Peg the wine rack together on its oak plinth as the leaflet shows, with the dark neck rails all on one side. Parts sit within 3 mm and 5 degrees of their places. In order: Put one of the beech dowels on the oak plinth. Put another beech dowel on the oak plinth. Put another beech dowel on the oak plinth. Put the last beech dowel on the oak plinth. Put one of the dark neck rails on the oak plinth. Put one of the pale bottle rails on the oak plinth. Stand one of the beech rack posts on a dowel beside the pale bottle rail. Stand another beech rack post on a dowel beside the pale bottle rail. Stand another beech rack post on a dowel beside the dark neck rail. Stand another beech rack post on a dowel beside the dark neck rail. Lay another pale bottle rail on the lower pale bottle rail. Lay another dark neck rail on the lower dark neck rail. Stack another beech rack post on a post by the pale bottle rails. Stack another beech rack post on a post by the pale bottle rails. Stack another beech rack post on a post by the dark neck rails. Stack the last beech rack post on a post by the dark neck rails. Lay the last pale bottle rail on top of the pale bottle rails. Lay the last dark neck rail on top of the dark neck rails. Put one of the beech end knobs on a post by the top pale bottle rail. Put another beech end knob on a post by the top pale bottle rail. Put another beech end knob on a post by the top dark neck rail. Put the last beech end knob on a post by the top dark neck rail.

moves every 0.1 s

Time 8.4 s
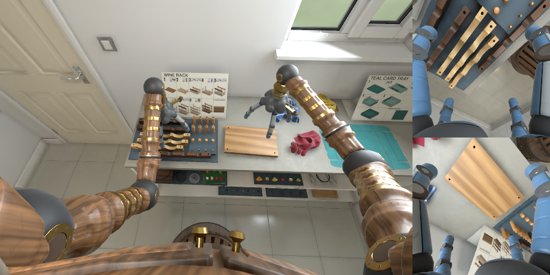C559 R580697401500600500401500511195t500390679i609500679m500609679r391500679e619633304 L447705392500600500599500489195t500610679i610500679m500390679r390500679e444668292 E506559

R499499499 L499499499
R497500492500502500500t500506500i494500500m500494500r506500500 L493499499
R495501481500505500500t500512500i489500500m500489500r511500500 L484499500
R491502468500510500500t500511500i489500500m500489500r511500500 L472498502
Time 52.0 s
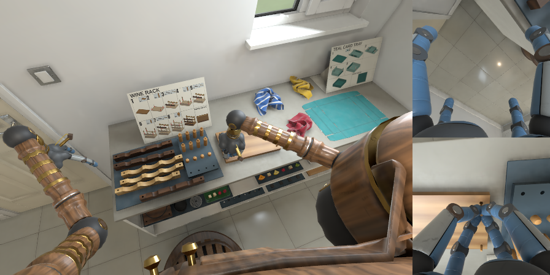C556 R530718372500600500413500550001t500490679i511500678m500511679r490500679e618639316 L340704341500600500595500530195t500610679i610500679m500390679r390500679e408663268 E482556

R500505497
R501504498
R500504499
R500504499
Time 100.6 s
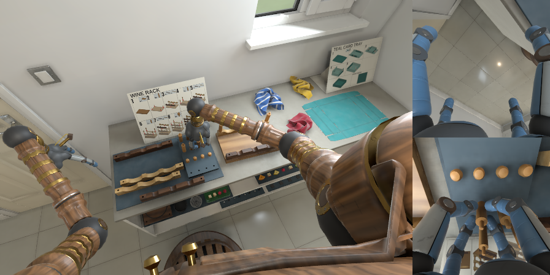C556 R489718389500600500413500550025t500478679i523500679m500523679r477500679e580643337 L340704341500600500595500530195t500610679i610500679m500390679r390500679e409663268 E482556

Rt500505500i494500500m500495500r506500500
R501499499t500504500i495500500m500495500r505500500
Rt500508496i487500494m500489494r512500494
R501497499t500514491i477500486m500479487r522500486
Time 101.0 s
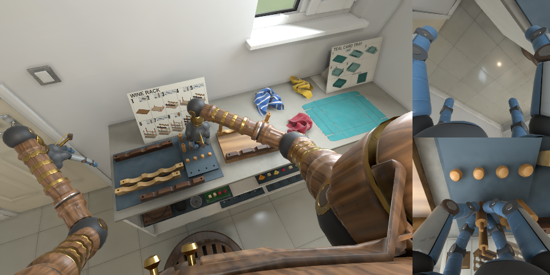C556 R489719389500600500413500550016t500483679i518500679m500518679r482500679e580643337 L340704341500600500595500530195t500610679i610500679m500390679r390500679e409663268 E482556

R500488499t500514491m500479487e499493507
R502478499t500511493i482500488m500483490r517500489
R512476499i482500489
R523480500
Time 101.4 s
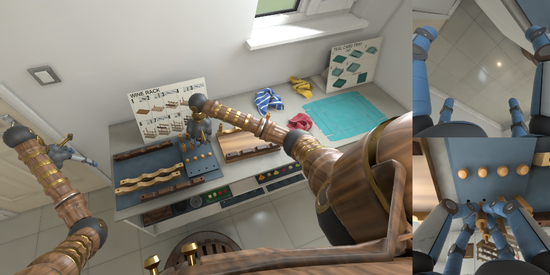C556 R493710389500600500413500550015t500483678i517500679m500517678r483500678e583641338 L340704341500600500595500530195t500610679i610500679m500390679r390500679e409663267 E482556

R536484500t500513492i479501487m499481488r519499488
R546487499t500514492i477501486m499480487r521499487
R550490500i477501485m499479487e534495488
R551493500499500499500t500515491i476501484r522500486e534493487
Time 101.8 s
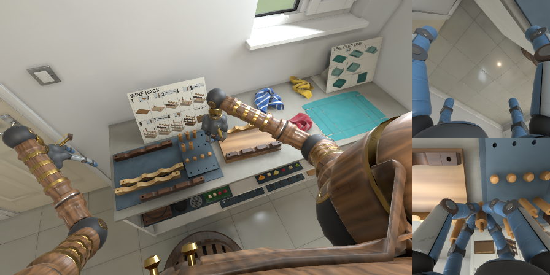C556 R512705390499600501413499550014t500483678i517500678m500517678r483500678e598640332 L340704341500600500595500530195t500610679i610500679m500390679r390500679e408663268 E482556

R551494499m500478487e532494484
R551494500r523499486e531494483
R551495500e530493482
R550495500e528492482
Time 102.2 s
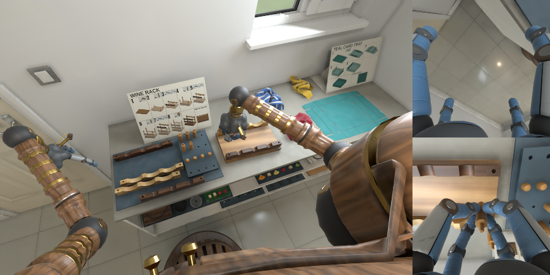C556 R532703390500600500413500550014t500483678i517500678m500517678r483500678e613638323 L340704341500600500595500530195t500610679i610500679m500390679r390500679e408663268 E482556

R550496499e527491482
R551496499e526491481
R550496500e524490481
R550496500e523490482
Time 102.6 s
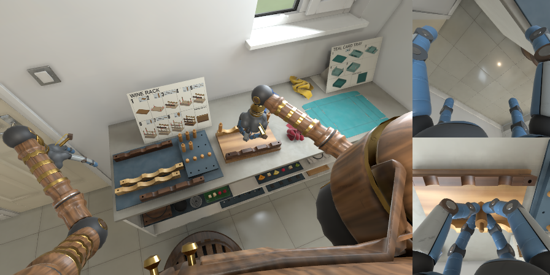C556 R558702390500600500413500550014t500483678i517500678m500517678r483500678e625634313 L340704341500600500595500530195t500610679i610500679m500390679r390500679e408663268 E482556

R550497500e522490482
R550497499e520490482
R550497499e518489482
R550498500e517489483
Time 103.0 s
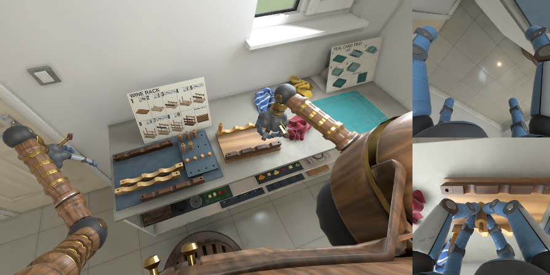C556 R580701390500600500413500550014t500483678i516501678m499517678r483499678e635629303 L340704341500600500595500530195t500610679i610500679m500390679r390500679e408663268 E482556

R549499500i476498485m500478486r524502485e515489485
R546500499e513491486
R535502499e508494490
R523503499e504497495
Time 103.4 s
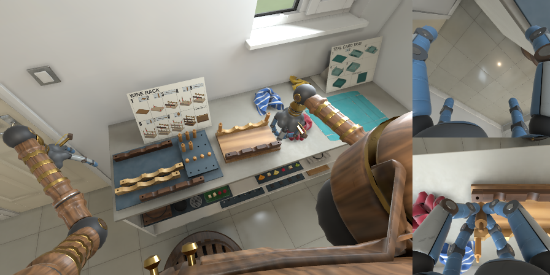C556 R597701391500600500413500550014t500483678i516501678m499517678r483499678e641626296 L340704341500600500595500530195t500610679i610500679m500390679r390500679e408663268 E482556

R511502499e502498499
Ri476497485
Rt500516491r524503485
hold
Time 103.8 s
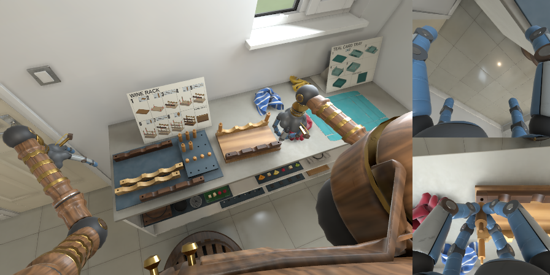C556 R600702391500600500413500550014t500483678i516501678m499517678r483499678e642625295 L340704341500600500595500530195t500610679i610500679m500390679r390500679e408663268 E482556

hold
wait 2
R498498499
Rt500515491i477496486m500479487r523503486
hold
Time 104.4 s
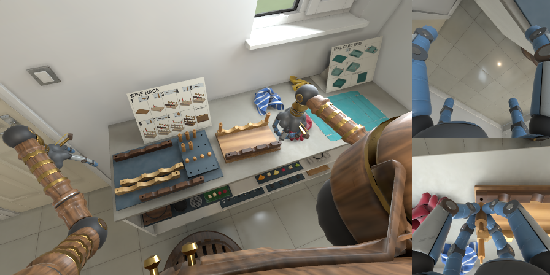C556 R600702391500600500413500550014t500483678i516501678m500517678r483499678e642625295 L340704341500600500595500530195t500610679i610500679m500390679r390500679e408663268 E482556

hold
R500500498
R500503498
R499504498
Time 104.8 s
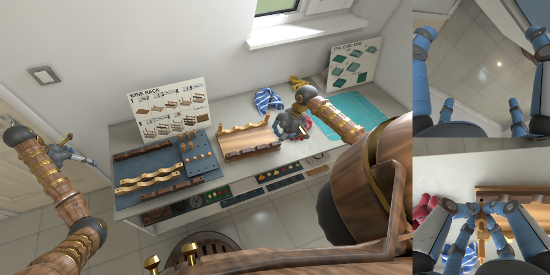C556 R600703391500600500413500550014t500483678i517500678m500517678r483499678e641625295 L340704341500600500595500530195t500610679i610500679m500390679r390500679e408663268 E482556

R499504497
R499504497
R499504498
R500504499
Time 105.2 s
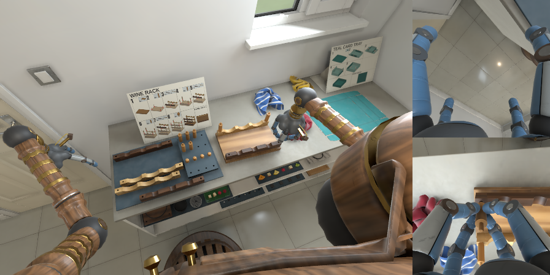C556 R600706390500600500413500550014t500483678i517500678m500517678r483499678e641626295 L340704341500600500595500530195t500610679i610500679m500390679r390500679e408663268 E482556

R500504499
R499503498i477495485r523504486
R499503498
R499504499
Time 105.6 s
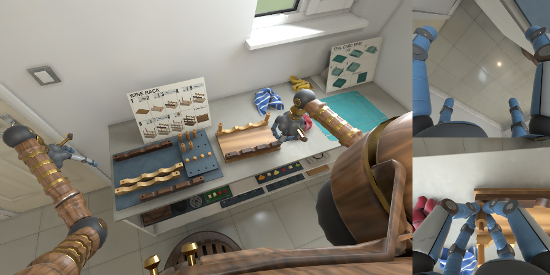C556 R600707390500600499413500550014t500483678i517500678m500517678r483500678e640627294 L340704341500600500595500530195t500610679i610500679m500390679r390500679e408663268 E482556

R499504499
R499503499
R500503499
R500504499
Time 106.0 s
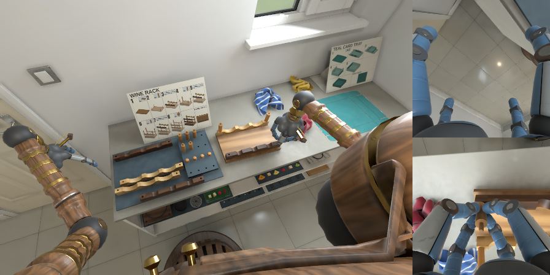C556 R600710390500600500413500550014t500483678i517500678m500517677r483500678e640628294 L340704341500600500595500530195t500610679i610500679m500390679r390500679e408663268 E482556

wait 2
Rt500509495i485497492m499487493r514502492
Rt500502499i497500499m500498499r503500499
Rt500499500i501500500m500501500r499500500
Rt500499500i501500500m500501500r499500500
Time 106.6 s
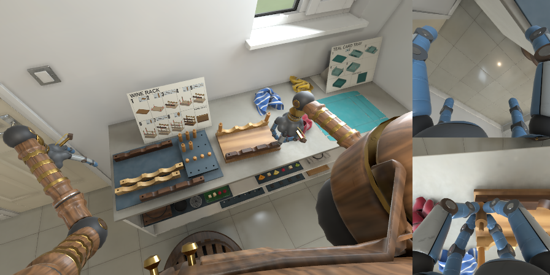C556 R600710390500600500413500550018t500482678i519500679m500519678r481500679e640628295 L340704341500600500595500530195t500610679i610500679m500390679r390500679e408663268 E482556

Rt500498499i501500499m500501499r498500499
Rt500498499i502500499m500502499r498500499
R499498498t500495500i505500500m500505500r495500500
R499496498t500495501i506500501m500506501
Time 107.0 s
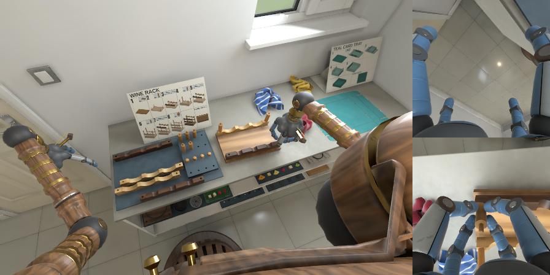C556 R600710390500600500413500550025t500477678i522500678m500522677r478499678e639628294 L340704341500600500595500530195t500610679i610500679m500390679r390500679e408663268 E482556

R499491499m500504501
R500484499
R500474499r499500501
R498467499
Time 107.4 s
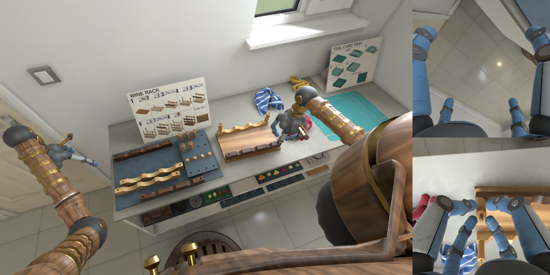C556 R600703390500600500413500550030t500475678i525500679m500525678r476500678e641626294 L340704341500600500595500530195t500610679i610500679m500390679r390500679e408663268 E482556

R491466500m500500501
R481468501e501489515
R467474503e496493522
R457482505e489499527
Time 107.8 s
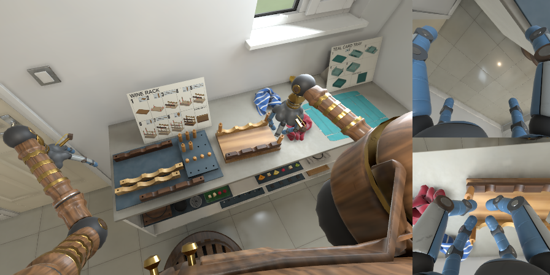C556 R589689392500600500413500550030t500475678i525500679m500525679r475499679e642622300 L339704341500600500595500530195t500610679i610500679m500390679r390500679e408663268 E482556

R451490506500500500500e484504530
R450494506
R450497505
R450499505
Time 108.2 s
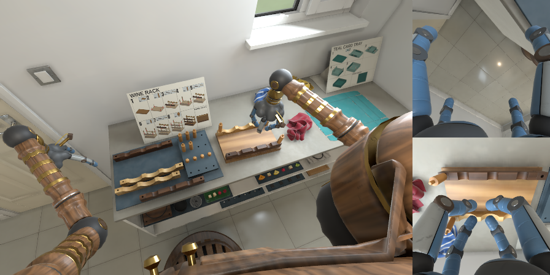C556 R567687395501600500413501550030t500475678i525500679m500525679r475499679e634624312 L340704341500600500595500530195t500610679i610500679m500390679r390500679e408663268 E482556

R450501505
R450502505e473504530
R450503505e472503530
R450504505e469505529
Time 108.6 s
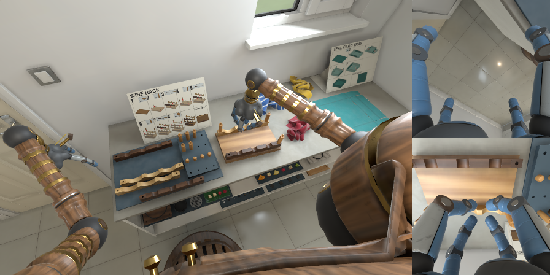C556 R548688397501600500413501550030t500475678i525500679m500525679r475499679e622627325 L340704341500600500595500530195t500610679i610500679m500390679r390500679e408663268 E482556

R450505505e467505527
R450505506e466504526
R451505506e465503525
R451506505e464502524
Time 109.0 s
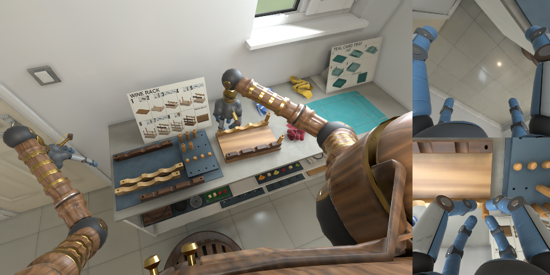C556 R526691400501600499413501550030t500475678i525500679m500525679r475499679e607629337 L340704341500600500595500530195t500610679i610500679m500390679r390500679e408663268 E482556

R451506505e463501523
R451507505e462501521
R452508505e460500520
R452509505e459499518
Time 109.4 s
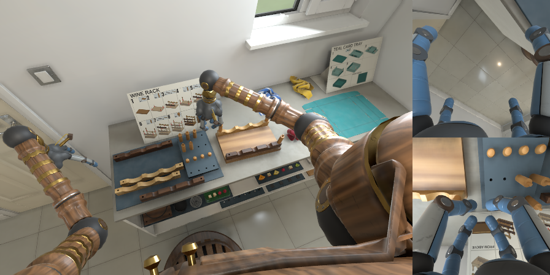C556 R501695403501600499413501550030t500475678i525500679m500525679r475499679e591629346 L340704341500600500595500530195t500610679i610500679m500390679r390500679e408663267 E482556

R454511505e459499516
R458513505e461499513
R469514503
R482512502
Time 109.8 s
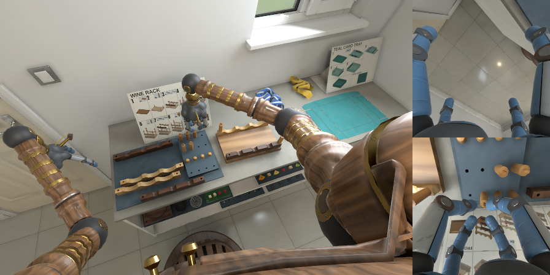C556 R485702405501600499413501550030t500475678i525500679m500525679r475500679e575628352 L340704341500600500595500530195t500610679i610500679m500390679r390500679e409663267 E482556

R493507500
hold
hold
hold
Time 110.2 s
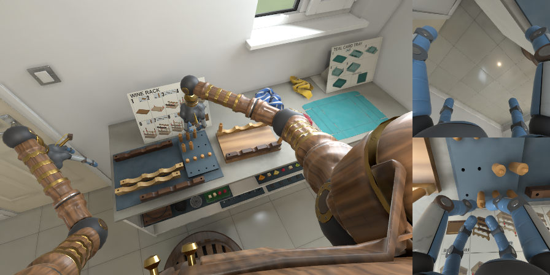C556 R483703406500600500413500550030t500475678i525500679m500525679r475499679e573629352 L340704341500600500595500530195t500610679i610500679m500390679r390500679e409663267 E482556

hold
hold
R501499500
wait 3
R501507498
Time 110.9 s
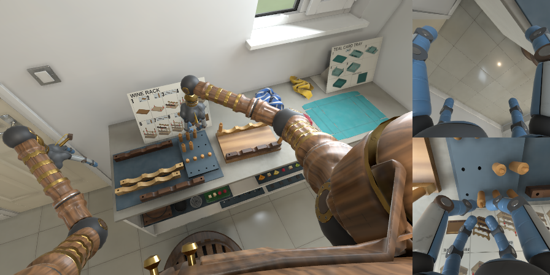C556 R483703406500600500413500550030t500475678i525500679m500525679r475499679e573629352 L340704341500600500595500530195t500610679i610500679m500390679r390500679e409663267 E482556

R502517498
R501525498
R501529498
R501525498e494506497
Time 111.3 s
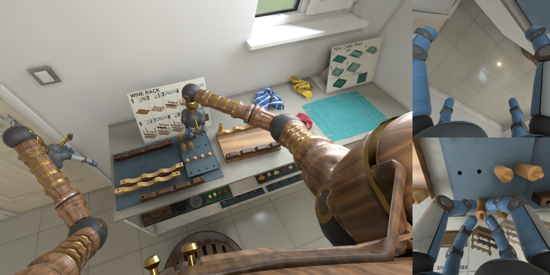C556 R484715405500600499413501550030t500475678i525500679m500525679r475499679e571633349 L340704341500600500595500530195t500610679i610500679m500390679r390500679e409663267 E482556

R502518499t500502501i497500500m500497500r503501500e495503499
R502510499t500504501i495500500m500494500r506501500
R500503499t500505500i495500500r506500500
R500500499t500506500i494500500m500494500r506500500
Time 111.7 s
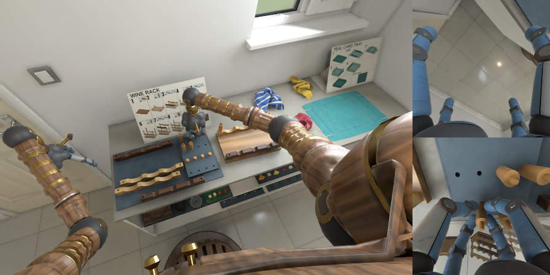C556 R484719405500600500413500550020t500480679i521500679m500520679r480500679e570634348 L340704341500600500595500530195t500610679i610500679m500390679r390500679e409663267 E482556

Rt500505500i494500500m500495500r505500500
Rt500506497i492500496m500491496r509500496
R501497499t500511492i483500489m500482489r517500489
R501488499t500512492i483500488m500482488r518500488
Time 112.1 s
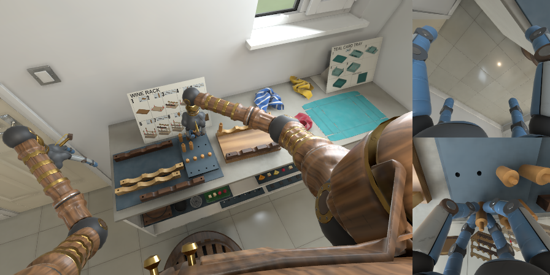C556 R484718405500600500413500550015t500482678i518499678m501517679r483500678e570634348 L340704341500600500595500530195t500610679i610500679m500390679r390500679e409663267 E482556

R503477498t500509494i486501491m499486491r514500491
R510473492t500512493i482501489m499482489r518500489
R519475485t500515492i478501487m499477486r522499487
R531480477t500517490i475501484m499475483r524499484e533501489
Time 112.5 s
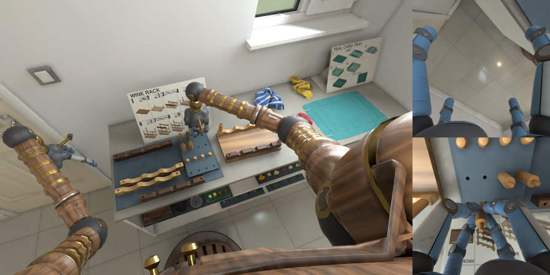C556 R490707401500600501413500550014t500483678i518500678m501517678r484500678e578633347 L340704340500600500595500530195t500610679i610500679m500390679r390500679e409663267 E482556

R540484471m499474483r525499484e540504483
R544488469r524499484e541507477
R544492468m498475484e540508473
R544494467e538506472
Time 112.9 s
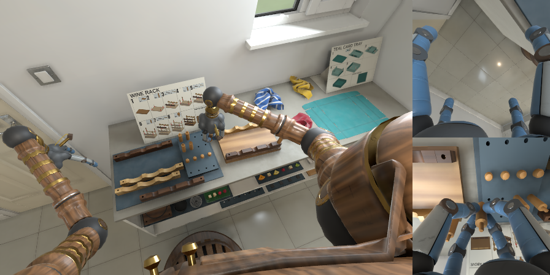C556 R508702388499600501413499550014t500483678i518500678m501517678r484500678e597636336 L340704341500600500595500530195t500610679i610500679m500390679r390500679e408663268 E482556

R544495467e538504470
R544496468e536502469
R541499469e533500469
R532503475
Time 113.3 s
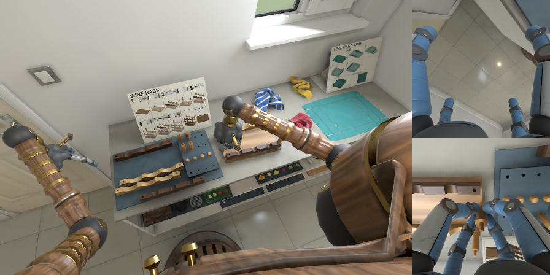C556 R526701374499600501413499550014t500483678i518500678m501517678r484500678e614638321 L340704341500600500595500530195t500610679i610500679m500390679r390500679e408663268 E482556

R522506484
R511504492
R503501497
hold
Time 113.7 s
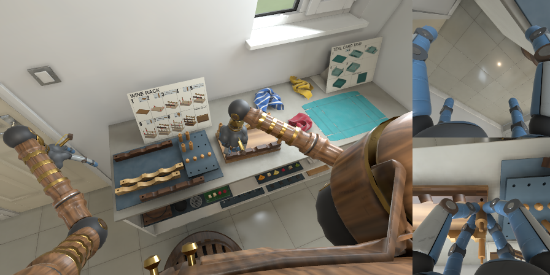C556 R531703372500600500413500550014t500483678i518500678m501517678r484500678e619638316 L340704341500600500595500530195t500610679i610500679m500390679r390500679e408663268 E482556

hold
hold
R500501498
R500504498
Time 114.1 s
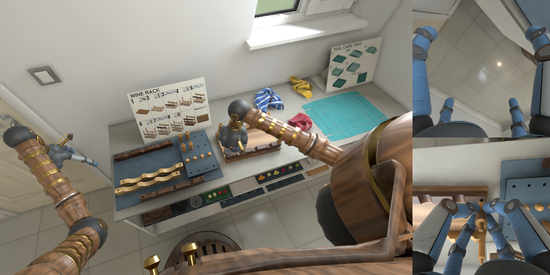C556 R531703371500600500413500550014t500483678i518500678m501517678r484500678e619638316 L340704341500600500595500530195t500610679i610500679m500390679r390500679e408663268 E482556

R500505499
R500505499i476502485r524498485
R500505498
R500504498
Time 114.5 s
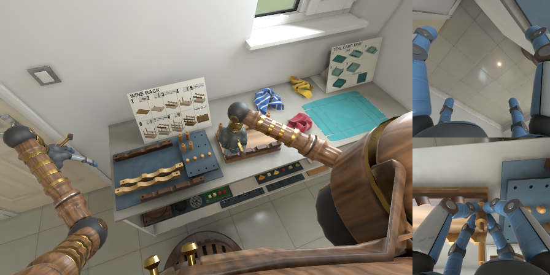C556 R531706371500600500413500550014t500483678i518500678m501517678r484500678e618639315 L340704341500600500595500530195t500610679i610500679m500390679r390500679e408663268 E482556

R500504499
R500504499
R500504499
R500504499
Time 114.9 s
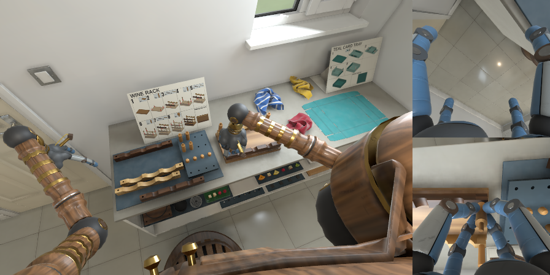C556 R531708371500600500413500550014t500483678i518500678m501517678r484500678e618639315 L340704341500600500595500530195t500610679i610500679m500390679r390500679e408663268 E482556

R500504499
R500504499
R500504499
R500504499
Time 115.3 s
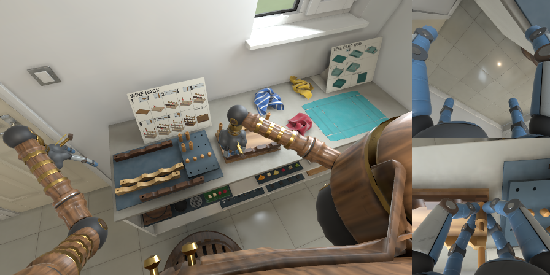C556 R531710371500600500413500550014t500483678i518500678m501517678r484500678e618640314 L340704341500600500595500530195t500610679i610500679m500390679r390500679e408663268 E482556

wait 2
R501501499t500512493i482502490m498482489r517498490
Rt500503498i495500497m499494497r505500497
Rt500499500i501500500m500501500r499500500
Rt500499500i501500500m500501500r499500500
Rt500498500i502500500m500501500r499500500
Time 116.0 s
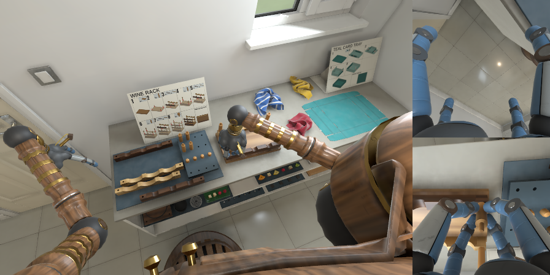C556 R531710371500600500413500550017t500481678i520500678m501519678r482500678e618640314 L340704341500600500595500530195t500610679i610500679m500390679r390500679e408663268 E482556

R500500499t500498500i502500500m500502500r498500500
Rt500496499i504500499m500504499r496500499
R500497499t500497500
R500491498i502500500m500503500r496500500
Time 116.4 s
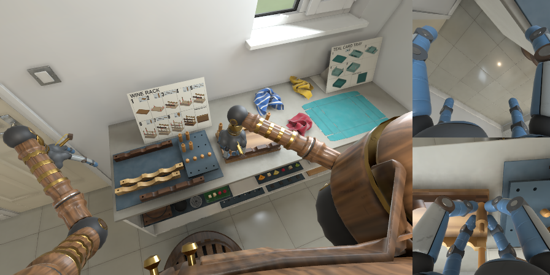C556 R531710371500600500413500550025t500477677i523500677m501522678r479500677e618640314 L340704341500600500595500530195t500610679i610500679m500390679r390500679e408663268 E482556

R500483499t500498501i501500501m500503501r497500501
R500474499i501500501m499502501r497500501
R498469498t500501501i500500501m499499501r500500501
R491471497t500504501i497500501m499496501r503500501
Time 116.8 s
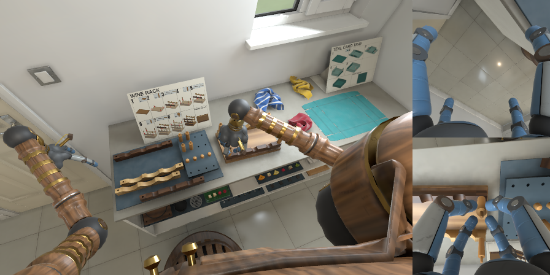C556 R530700371500600500413500550028t500476679i524500678m500524679r476500678e619638316 L340704341500600500595500530195t500610679i610500679m500390679r390500679e408663268 E482556

R481477495e493488525
R465486491t500504500i495500500m500495500r505500500e485485535
R454495489500499500500t500503498i496500498m500496498r503500498e471497532
R449502487t500507497i491500496m500490495r509500496e462508524
